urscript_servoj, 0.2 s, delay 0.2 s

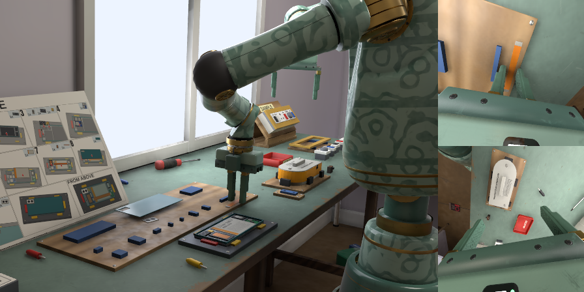R joints 118 48 -118 126 -110 86 -70, 384 -199 257, 0 1 -100, 88 48 0, 110. L joints 69 33 -103 103 -145 83 -33, 381 131 21, 0 0 -100, -100 -4 0, 21. Torso joints 346. Camera -214 1259 415, 49 -85 -20, -86 -51 5
servoj([2.0637, 0.8367, -2.0538, 2.1978, -1.9124, 1.5003, -1.2230]) # right
rq_move(0) # right
servoj([1.1988, 0.5713, -1.7898, 1.8011, -2.5283, 1.4557, -0.5807]) # left
rq_move(207) # left
set_torso([0.346])

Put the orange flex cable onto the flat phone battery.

servoj([2.0633, 0.8365, -2.0539, 2.1967, -1.9121, 1.5001, -1.2239]) # right
servoj([1.1938, 0.5695, -1.7884, 1.7958, -2.5290, 1.4533, -0.5754]) # left
rq_move(233) # left
